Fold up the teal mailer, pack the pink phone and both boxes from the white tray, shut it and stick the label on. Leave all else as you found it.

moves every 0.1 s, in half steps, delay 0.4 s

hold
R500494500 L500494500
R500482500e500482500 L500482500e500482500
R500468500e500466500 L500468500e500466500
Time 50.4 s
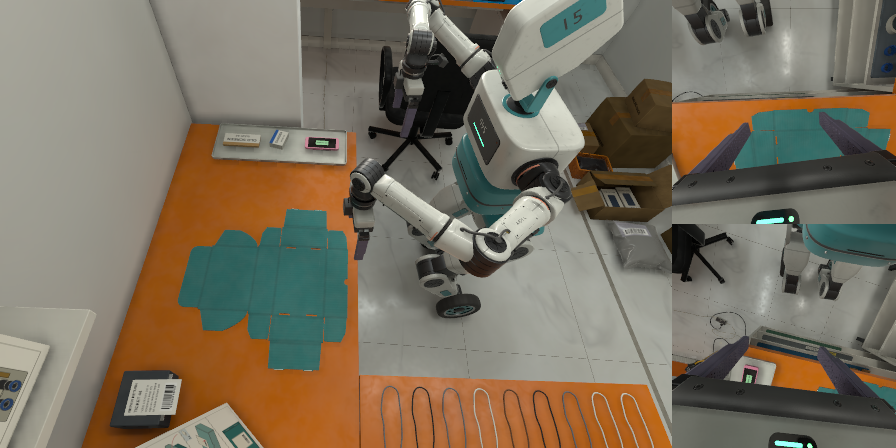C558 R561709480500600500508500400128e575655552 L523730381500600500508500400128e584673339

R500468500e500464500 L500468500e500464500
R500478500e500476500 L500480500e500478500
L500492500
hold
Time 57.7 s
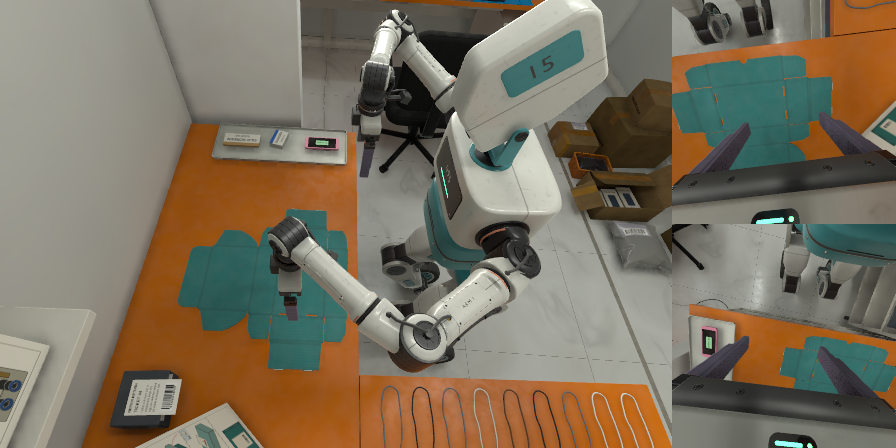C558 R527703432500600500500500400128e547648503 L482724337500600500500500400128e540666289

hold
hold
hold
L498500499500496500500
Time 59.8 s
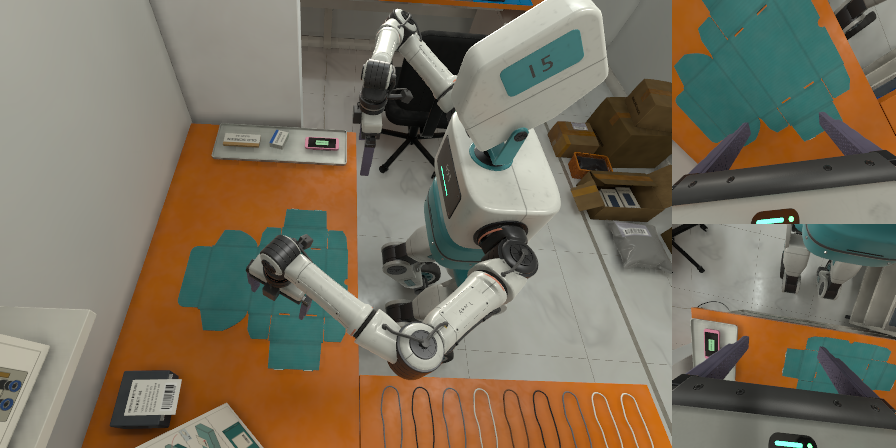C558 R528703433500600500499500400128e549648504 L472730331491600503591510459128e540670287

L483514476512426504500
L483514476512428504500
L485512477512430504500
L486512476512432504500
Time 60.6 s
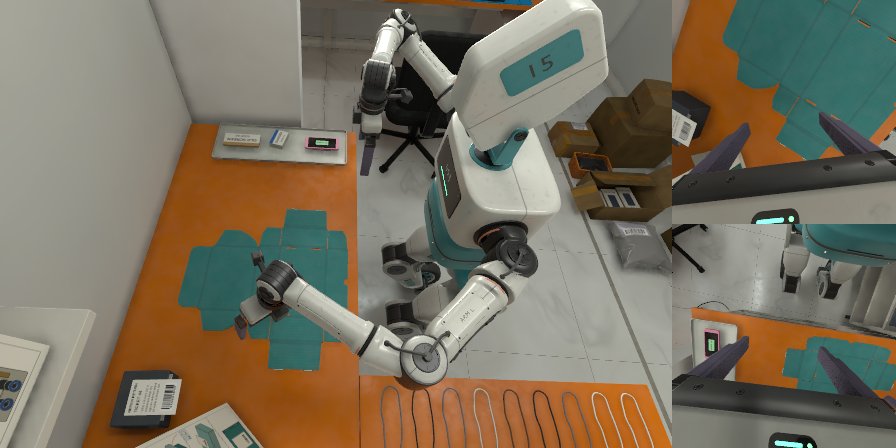C558 R528703433500600500499500400128e549648504 L464736321481598503574513566128e543676283

L491508482510456503500
L491506485507462503500
L494504488506468502500
L496504489506474502500
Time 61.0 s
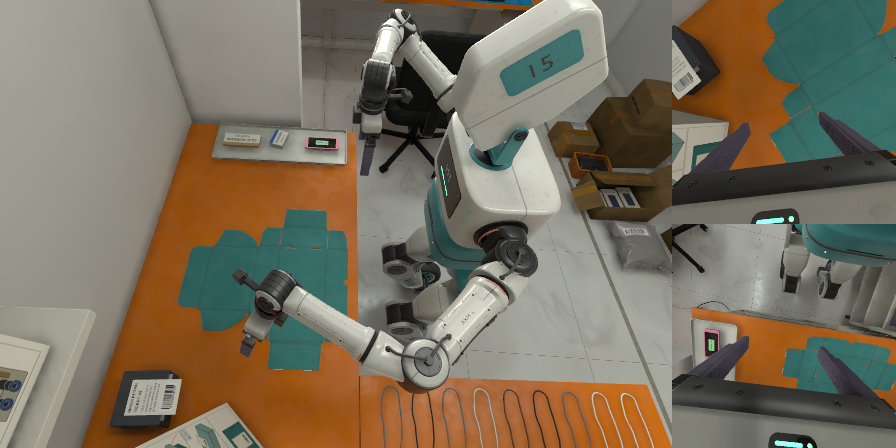C558 R528703433500600500499500400128e549648504 L462738317477597502542508590128e544677282

L496504492506482502500
L498502496503488500500
L498502499500494500500
hold
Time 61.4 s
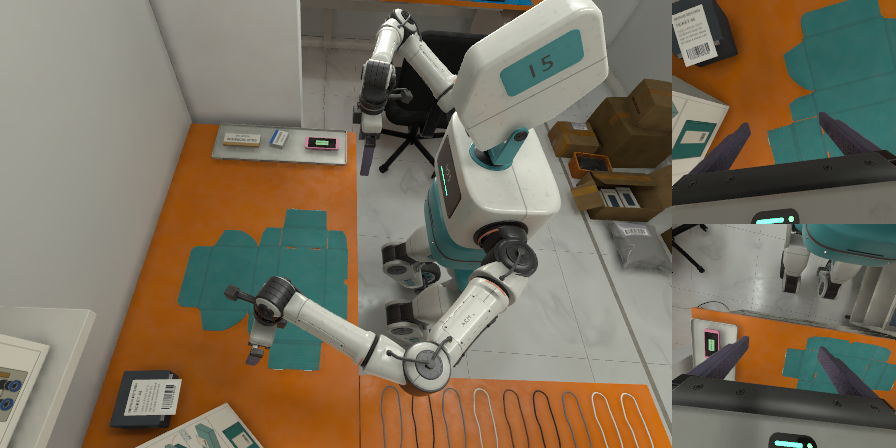C558 R528703433500600500499500400128e549648504 L460739313475597501510502599128e545678281

hold
L501500498
hold
R490506497500514500460 L500500500500500500460
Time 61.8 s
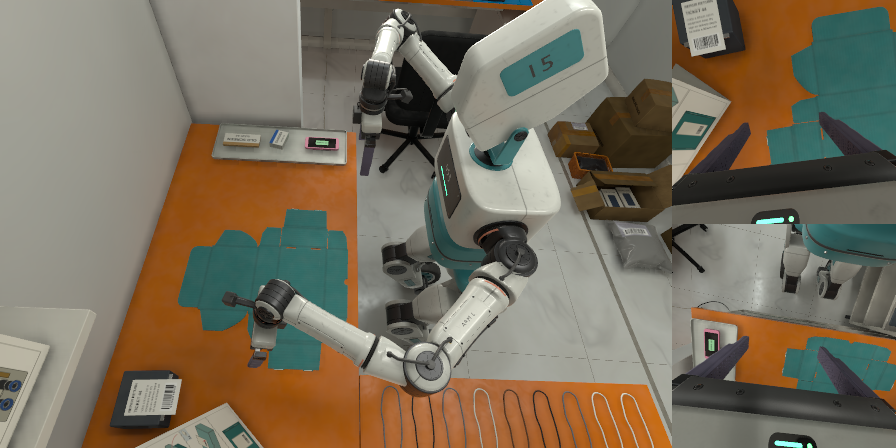C558 R528703433500600500499500400128e549648504 L459740312474597500502500600128e545679281

R467522486497544500460 L500504500500500500460
R451534481497568500460 L500508500500500500460
R447538480497574500500 L500510500
R447538480496574502460e485500480 L500508500
R445538482496574502460e487498481 L500508500500500500460
R445536482496574502460e485502480 L500508500500500500460
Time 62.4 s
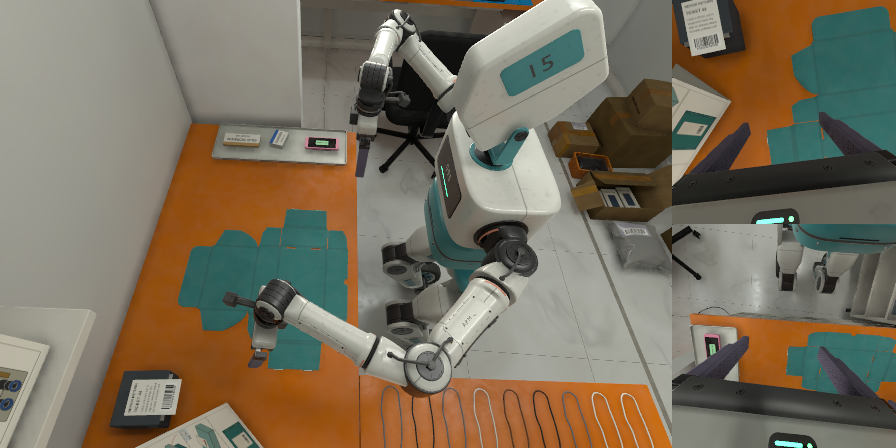C558 R525705432500600499483499401128e548648503 L460740312474597500503500600128e545679281

R445538482495574503460e484506479 L500508500500500500460
R445538482495574503460e482506478 L500508500500500500460
R445538482495574503460e480506476 L500508500
R445538482495576503469e482506475 L498508499500500500460
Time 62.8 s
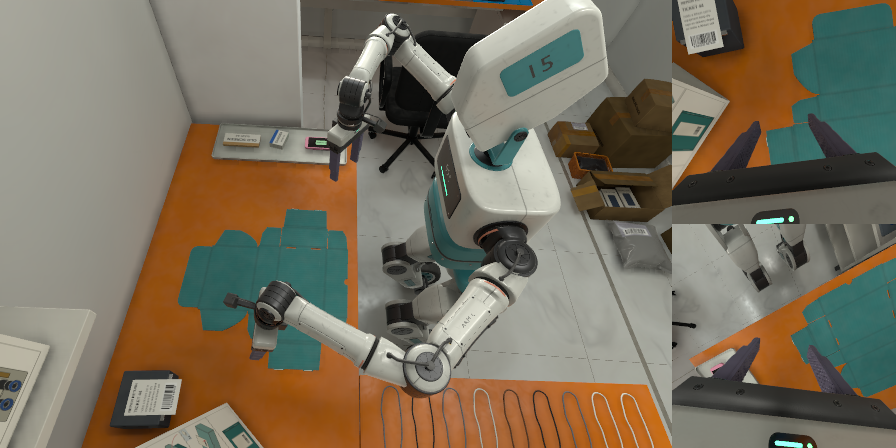C558 R513713428499600497432497426088e544649498 L460742312474597500503500600088e545680281

R444538483493576505500e483508473 L498508499500500500460
R446538484493574505500e483510473 L500508500500500500460
R446538484493574505500e481512472 L502508501500500500460
R446538484493574505500e481510469 L500508500
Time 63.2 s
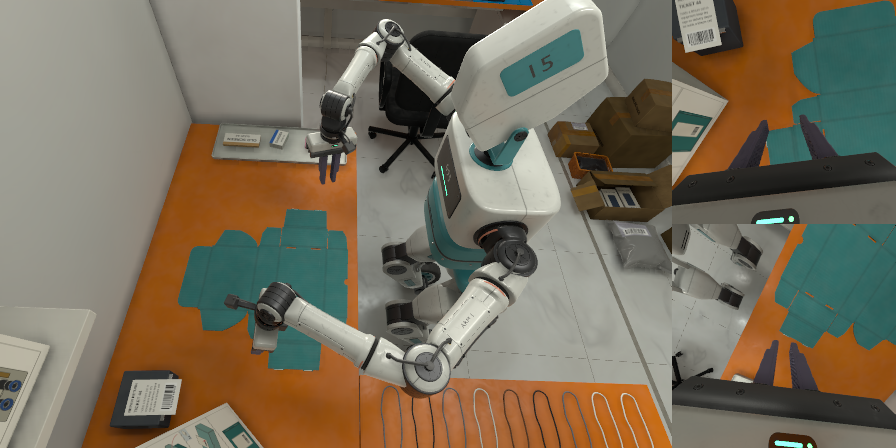C558 R501722423496600495403495475011e539650492 L460744312474597500502500600048e545680281

R446538484491574505500e482510468 L500508500500500500471
R446538484492574507500 L500508500
R447540486492574507500 L500508500
R447540486491574508500 L500508500
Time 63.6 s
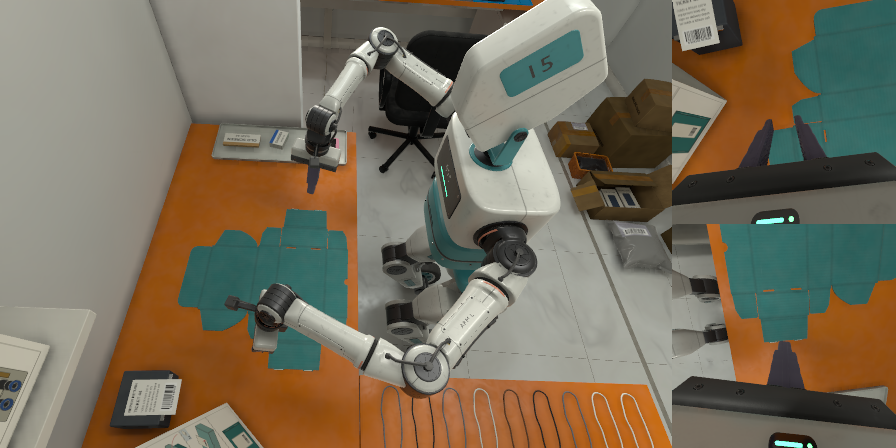C558 R488730420490599495405492532000e535652486 L459745312474597500502500600029e545681281

R446538487490574510500 L500508500
R449538487488574511500 L500508500
R449538487488574511500 L500510500
R459532490490558510500
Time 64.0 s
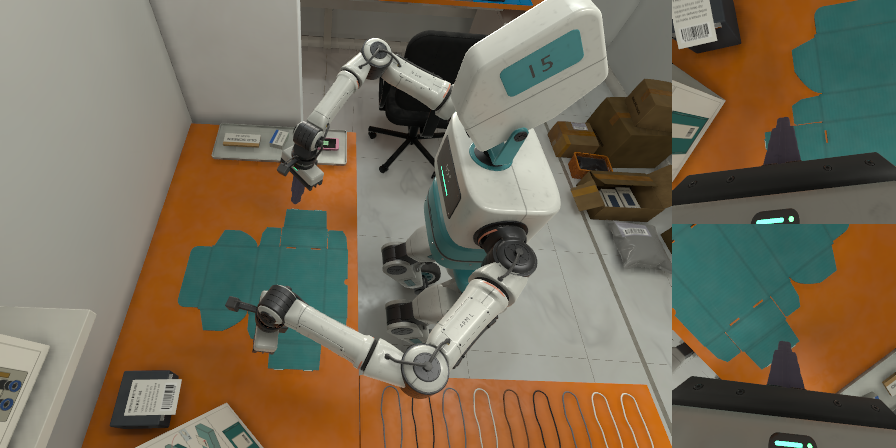C558 R476739416484599497438492578000e531656477 L459747312474597500502501600000e545682281

R478516495493530505500 L500504500
hold
hold
hold
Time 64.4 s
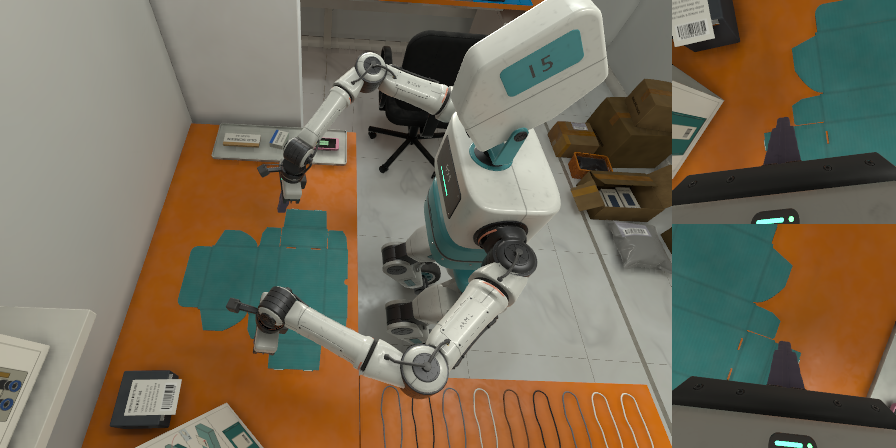C558 R465748413476597500490497599000e527660468 L459749312474597500502501600000e545683281

R503528500 L502528504
R507554498 L507554508
R507560495 L505560507
R504548495e496518489 L505548504
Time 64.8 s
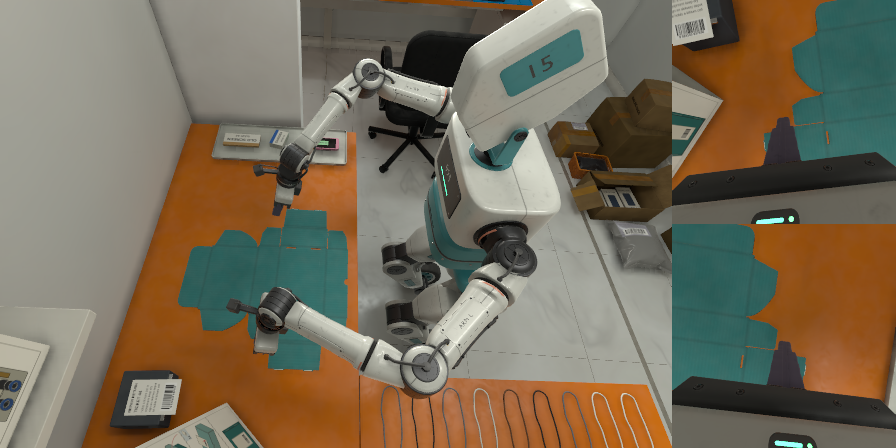C558 R462750413474597501503500600000e526662466 L459750312474597500502500600000e545683281

R504538498 L505536504
R504526501 L505528507
R519514518 L518516525
R534506538 L533504548
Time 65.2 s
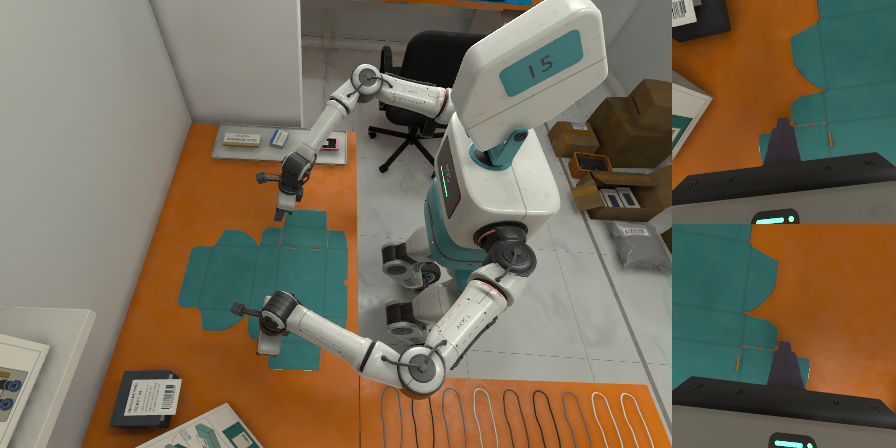C558 R463759412475597501503500600000e525666466 L460759313474597500502501600000e545686281

R540506556 L541504564
R540506566 L541504570
R541506567 L540504571
R540506568e523502573 L539504573
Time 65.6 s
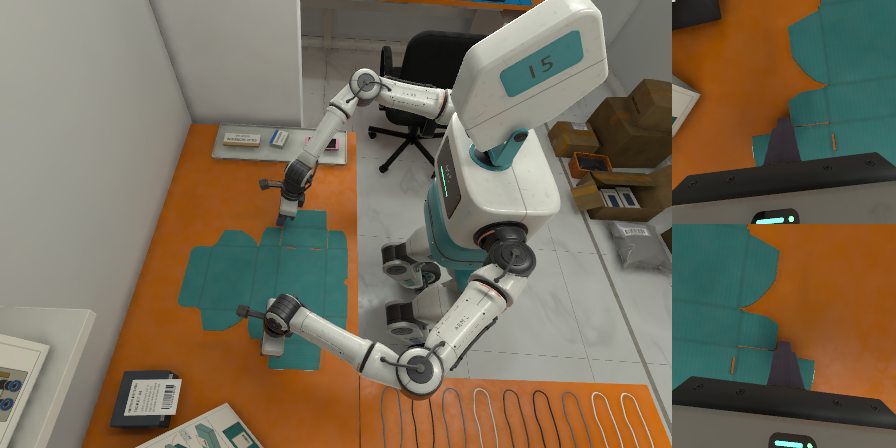C558 R465764413474596500503500600000e525668466 L462764315474596500502501600000e546689281

R540506568503500497500e526504570 L540504574
R540506568e528508567 L540504571
R540506568e531516566 L542504572
R538506567 L540504571
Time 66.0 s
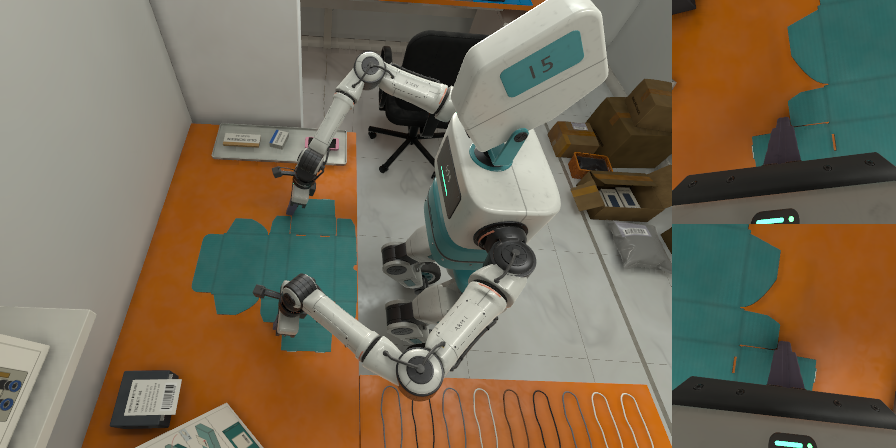C558 R473764425473596500503501600000e529663479 L470764328473596499502502600000e546689281

R539506570 L539504570
R537506566e542510560 L537504566
R526506544 L528504545
hold
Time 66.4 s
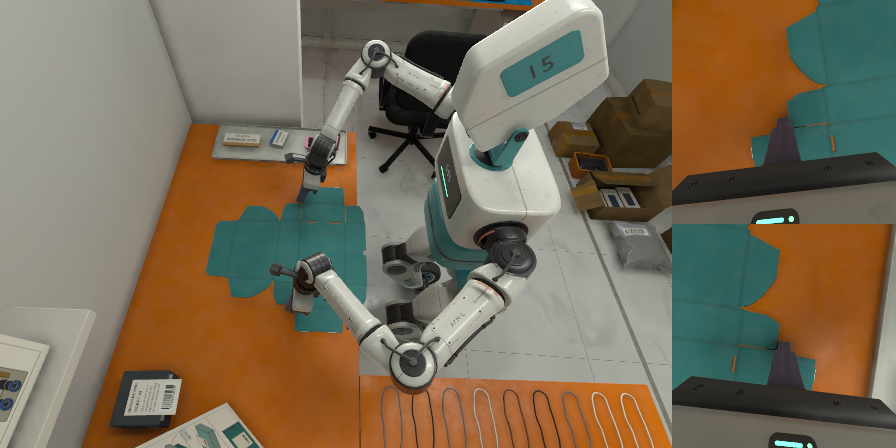C558 R480764439473596500502501600000e536665495 L478764342473596499502502600000e543689284

hold
hold
R496470505503498497500 L500468497501500498500
R495438503500498497500 L497436487504498498500
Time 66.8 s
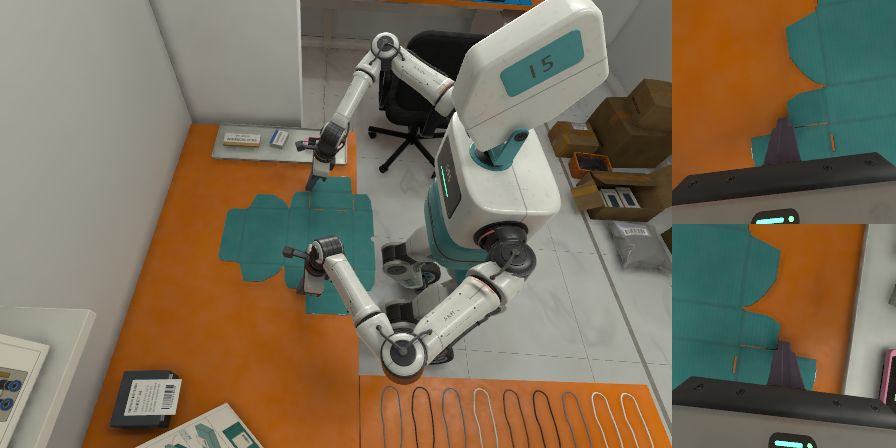C558 R487764450473596499502502600000e543666506 L485764353473596499502501600000e539691289

R514444489484498500500 L497444487517500498500
R544476477470498502500 L502476494531504494500
R555492473463500501500 L503488497536504493500
R554494472460500501534 L504488498538504495500
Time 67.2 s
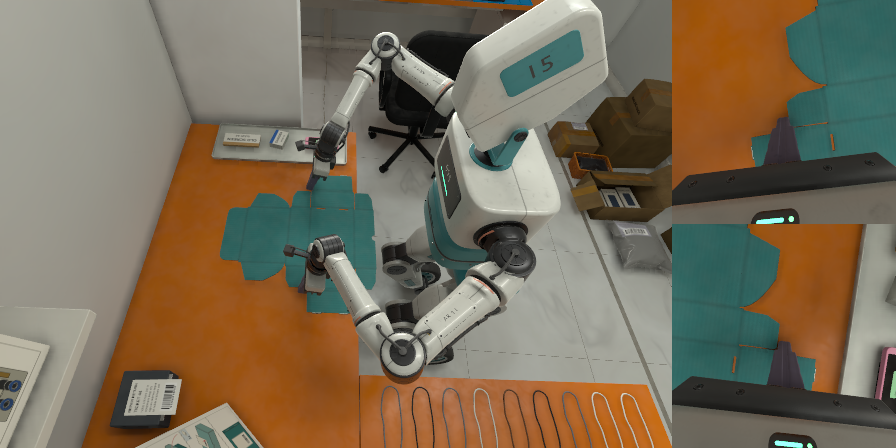C558 R487762451474597500502500600000e544665506 L485762353474597500502501600000e539690288

R552494470462498500500 L505488497538506495500
R552494470462498500500 L505486497538506495500
R552492470462498500500 L504486495538504495500
R558492473462498500500 L503486497538504495500
